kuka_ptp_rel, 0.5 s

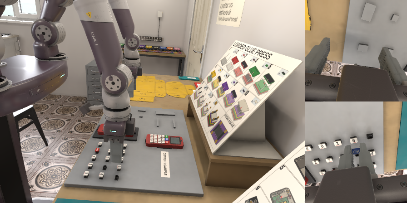R joints 4 30 28 103 0 19 -3, 415 -213 907, 0 0 -100, -1 -100 0, 15. L joints 5 22 29 106 0 22 -5, 403 217 944, 1 0 -100, 0 -100 0, 94. Torso joints 760. Base. Camera 502 -679 1274, 0 92 -39, 100 3 7

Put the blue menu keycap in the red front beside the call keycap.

R: PTP_REL {A1 -18.46, A2 -1.00, A3 0.54, A4 0.97, A5 0.03, A6 -0.54, A7 18.43}
R: GRIP(12.3)
